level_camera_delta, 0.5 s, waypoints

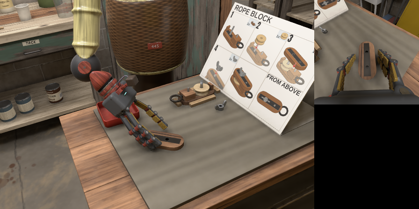R -37 577 678, 66 72 -22, -31 -1 -95, 77. Camera 621, -4 57 82, 100 7 0

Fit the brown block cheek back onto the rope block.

R500501500500500500460
